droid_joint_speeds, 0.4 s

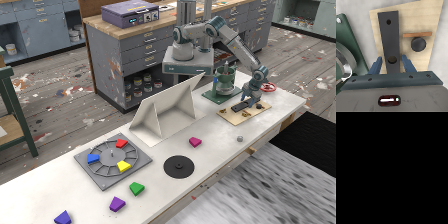R joints -33 61 26 75 -24 63 -71, 442 427 30, -17 -16 -97, 70 68 -23, 56. Torso joints 541. Base. Camera 1891 158 952, -81 -12 -58, -14 99 0

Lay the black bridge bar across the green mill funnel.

[0.00, 0.00, 0.00, 0.00, 0.00, 0.00, 0.00, 0.85, 0.000, 0.000, 0.000, 0.000]
